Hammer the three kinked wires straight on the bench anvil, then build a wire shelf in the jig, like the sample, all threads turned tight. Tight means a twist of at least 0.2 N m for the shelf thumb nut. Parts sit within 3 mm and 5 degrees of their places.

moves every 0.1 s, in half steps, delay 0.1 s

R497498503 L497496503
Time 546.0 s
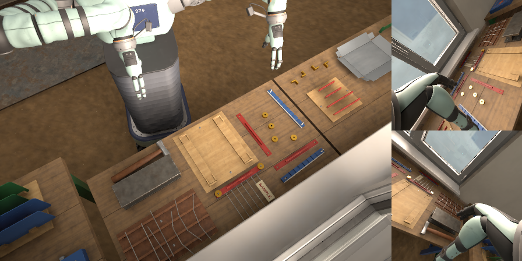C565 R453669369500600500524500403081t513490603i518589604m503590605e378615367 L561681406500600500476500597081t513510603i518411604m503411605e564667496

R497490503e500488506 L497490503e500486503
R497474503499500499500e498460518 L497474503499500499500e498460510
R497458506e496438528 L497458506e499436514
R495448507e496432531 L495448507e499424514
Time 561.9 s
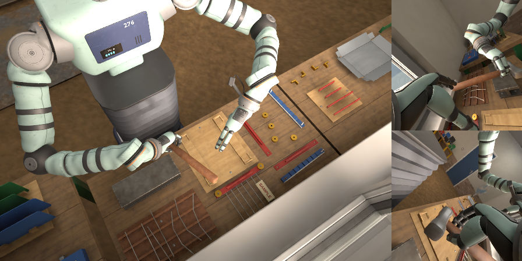C565 R478710332523597505560482578012t512526604i519550605m505552605e385682312 L519687332475596485542525587081t513510603i518411604m503410605e555668428

R514492495499462499500
R514492495499462499500
R513492496500464500500
R513492494500464500500
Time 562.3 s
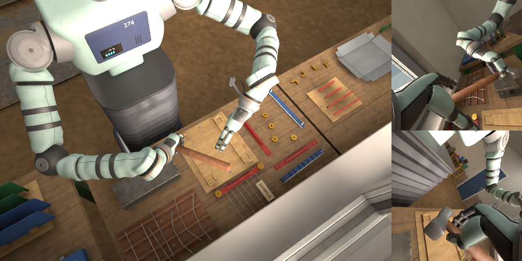C565 R481709331521597510538482591012t513526604i519550605m505551605e393680310 L519687332475596485542525587081t513510603i518411604m503410605e555668428

R513492494499464501500
R514492495499464501500
R514492495499464499500
R513492496499464499500
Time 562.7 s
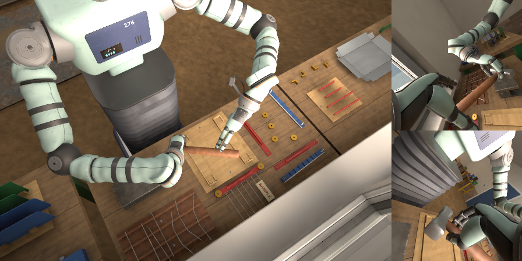C565 R485708330517597516507482598012t513526604i519550605m505551605e407673310 L519687332475596485542525587081t513510603i518411604m503410605e555668428

R512492495500464500500
R512492495500466500500t506528487
R510492496497472500500
R507494499497480500500
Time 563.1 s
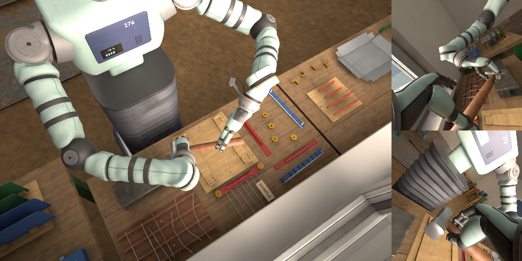C565 R488708328513597520482482597012t514526604i519550605m505551605e419667311 L520687332475596485542525587081t513510603i518411604m503410605e555668428

R503494500499490499500
R497494500
hold
hold
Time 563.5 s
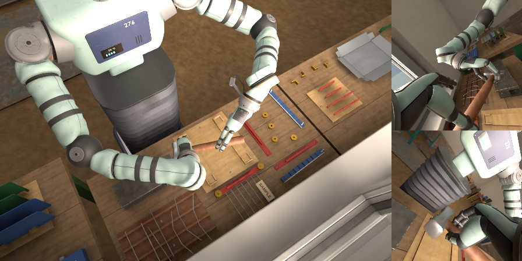C565 R489708328512597520478483596012t515526604i519550605m505551605e421666312 L519687332475596485542525587081t513510603i518411604m503410605e555668428

hold
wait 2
L497494503
hold
L496494501
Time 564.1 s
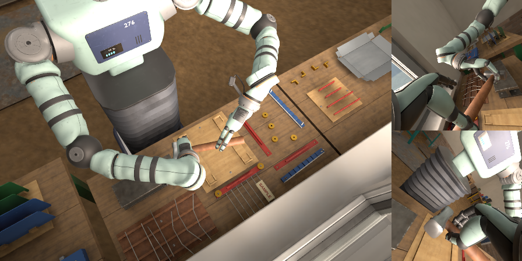C565 R489708328512597520478483596012t515526604i519550605m505551605e421666312 L520687332475596485542525587081t513510603i518411604m503410605e555668428

hold
hold
L487500498499504493500
L473502494497506484500
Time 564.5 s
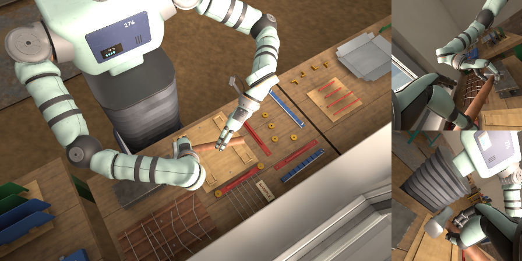C565 R489708328512597520478483596012t515526604i519550605m505551605e421666312 L519687332476596485543525587081t513510603i518411604m503410605e555668428

L462504491495510477500
L455510489494512473500
L457526491493510474500
L462542494495508480500
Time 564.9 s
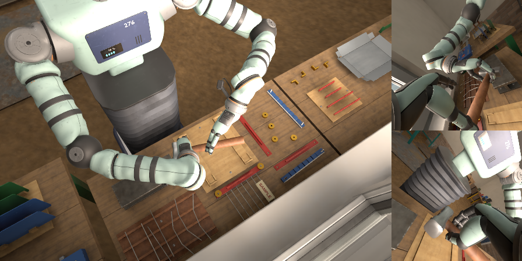C565 R489708328512597520478483596012t515526604i519550605m505551605e421666312 L512689330492598482553519583081t513510603i518411604m503410605e554668423

L475552499
L489554499
L496550498499500499500
L500546497e480534505
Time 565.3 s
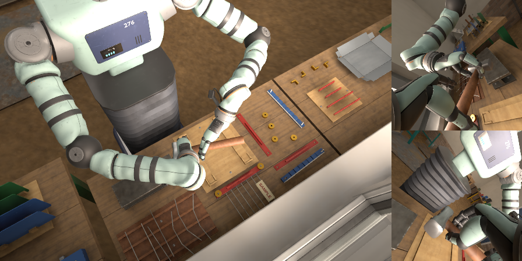C565 R489708328512597520478483596012t515526604i519550605m505551605e421666312 L508701329498598481556517581081t513510603i518411604m503410605e550675421

L503544494
L505542493
L503538492
L503532494
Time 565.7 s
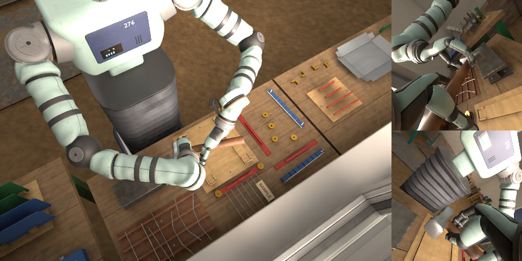C565 R489708328512597520478483596012t515526604i519550605m505551605e421666312 L509712327498598481557517581081t513510603i518411604m503410605e547681422

L500516497
hold
Rt503528487i497479490m499491495 L499498501
hold
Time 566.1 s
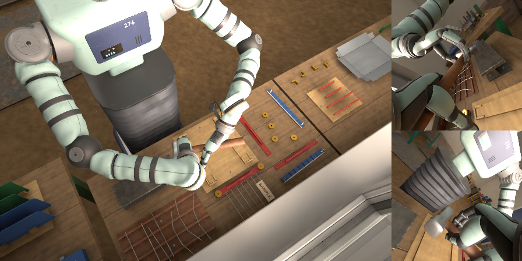C565 R489708328512597520478483596012t515526604i519550605m505550605e421666312 L510715326498598481557517581081t513510603i518411604m503410605e545683422

hold
Lt515493502i501494498m500497500
Lt540468497i502483491m500486497
Lt549442483i503476485m500477493
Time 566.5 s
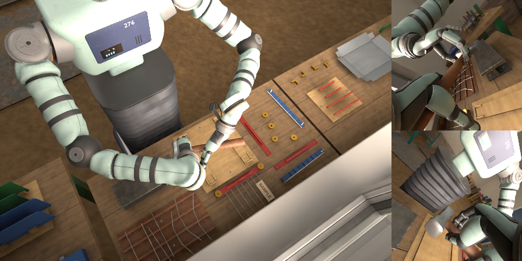C565 R489708328512597520478483596012t515526604i519550605m503550605e421666312 L510716326498598481557517581081t531501605i519405602m503405605e545683422

Lt531426466i504475480m500472487
Lt499432463m500479487
Lt484457475m500488491
Rt501528487 Lt484478487i500498498m500493494
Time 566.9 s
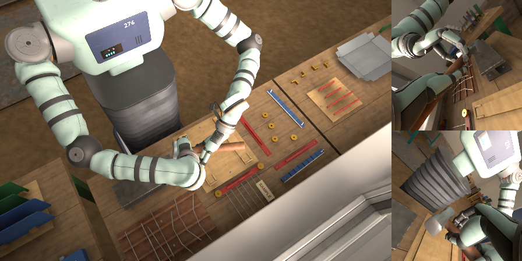C565 R489708328512597520478483596000t517534601i518542602m503545602e421666312 L510716327498598480557517580035t565427567i522382585m503377591e545683423

Rt499521490i499487494m501495499 L497496500t485489497i500516511m500503503
R497496506500498500500t499520490m500498500 Lt486498506i498558514m500539517
Rt499519490m500499501 Lt481508515i497580487m501581502
Rm500498500 Lt472516517i498562457m501582462
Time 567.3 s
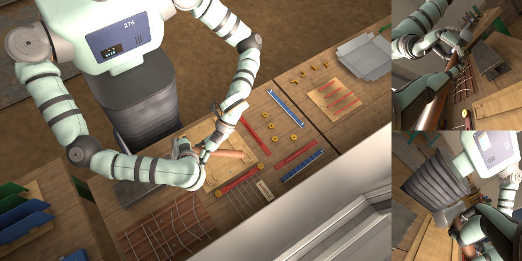C565 R489708328512597520478483596000t515535601i516543603m504541601e421666312 L509716327498598480558517580000t558429574i519438597m504418606e545683423

Rt500519490 Lt472514513i499528460m501549451
Rt500518491m500497498 Lt478508506
Rt501517491m500498499 Lt488503499i500500493
Rt501516491 Lt492502499i499499493m500500496
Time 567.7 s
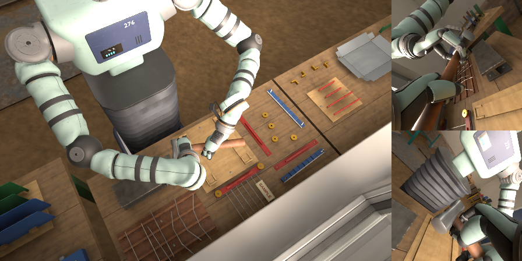C565 R489708328512597520478483596000t514536600i516543603m504539601e421666312 L509715326498598481556517581000t531443587i518466560m505467560e545683422

Rt501517491 Lt495504498i499499493m500500495
Ri500485493 Li499499493
Rt501517492 Lt498503499i500499492m500500494
Ri500483492
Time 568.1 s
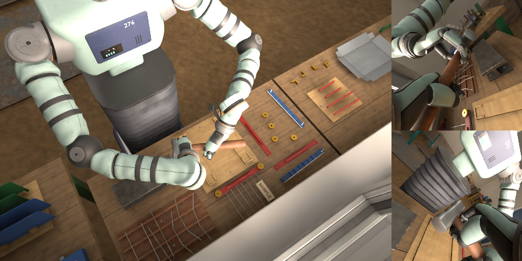C565 R489708329512597520478483596000t514537600i518543604m504539601e421666312 L509715326498598481555517582000t527448585i517465559m504467559e545683422

Rt501517492i498483491 Lt499501499i500499492m500499493
Rt501518492i498482491 Li500499491
Rm500498499 Lt500499500i500498491m501499492
Rt501519491i499481490 Lt501498499i500498491
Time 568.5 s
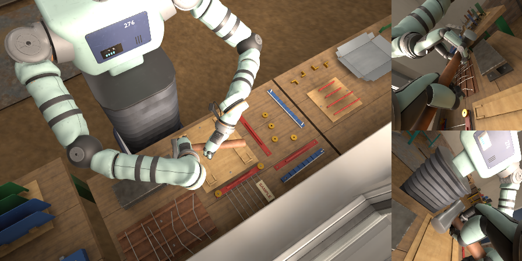C565 R489708329512597520478483596000t514536601i517544604m504539601e421666312 L509715326498598481555517582000t527450585i517466557m504467557e545683422

Lt501497500i500497490m501498492
Rm500498499 Lt501497499m500498492
Lt501497500m500497492
Rt501519491i499480490 Lt501497500i500496490m500497492
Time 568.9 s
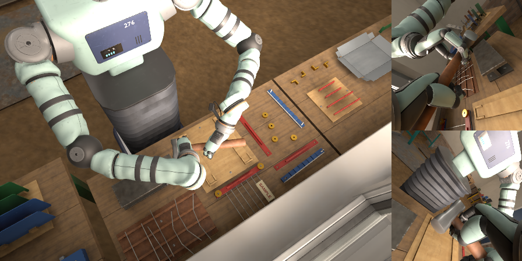C565 R489708329512597520478483596000t513537601i517544604m503539601e421666312 L509715326498598481555517582000t529449585i517466556m505468556e545683422

Lt501496499m500496492
Lt500496500i500495490
Rt501520490m501497499
Ri499479489 Lt500495499m500495492
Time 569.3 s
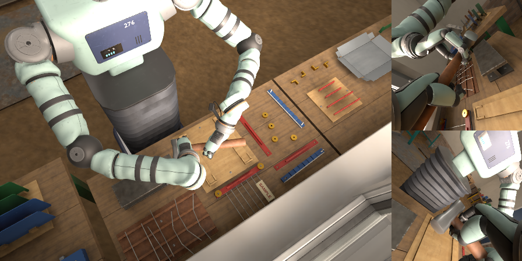C565 R489708329512597520478483596000t513536602i517544604m503539601e421666312 L509715326498598481555517582000t530448587i517466555m505467555e545683422

Lt499494497
Li500494491
Lt499494496m500495492
hold
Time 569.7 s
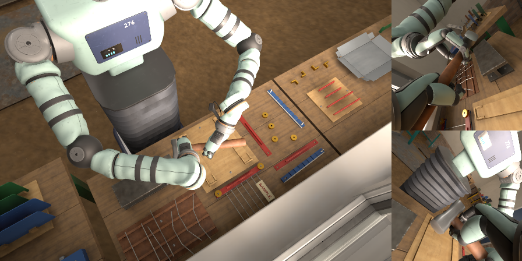C565 R489708329512597520478483596000t513536602i517544604m505538601e421666312 L509715326497598481555517582000t530446586i517466555m504467555e545683422

Lm500494492
Lt498495496
hold
hold
Lm501493491
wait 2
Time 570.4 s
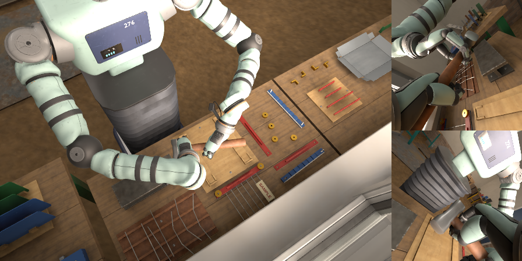C565 R489708329512597520478483596000t513536602i517544604m505538601e421666312 L509715326497598481555517582000t529445585i517466555m505467555e545683422

hold
Lt499496498
Rt500520490 Li500495490
hold
hold
Li501495490
hold
hold
hold
hold
hold
Rt499519491i499478488
hold
Lt499497497
hold
hold
Lt499497498
Lt499497499i500495490m500493491
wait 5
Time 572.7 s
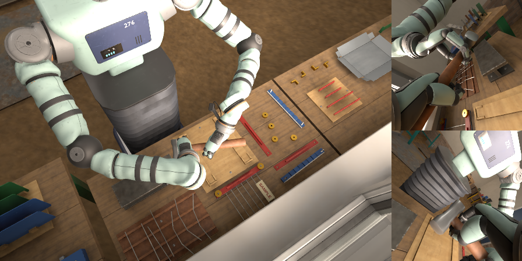C565 R489708329512597520478483596000t513536602i517544604m505538601e421666312 L509715326497598481554517582000t530445585i517466555m505467555e545683422

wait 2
R497492497t499510496i499488495m500499499
Rt501500500i500499500m500499500
Rt500499500i501500500m500501500
R496490498t500498500i502500499m500502500
Rt499498500i501499499m500502500
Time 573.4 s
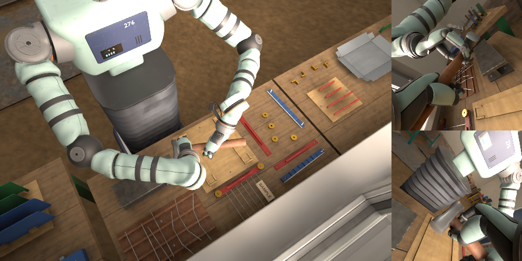C565 R489708329512597520478483596000t514534603i517548606m505540602e421666312 L510715326497598481555517582000t530445585i517466554m504467554e545683422

Rt499498500i500499499m500502500
Rt499490501i500507499m500512501 Lm501493493
Rt499481501i500514499m500520501
Rt500480501i500520498m499524499
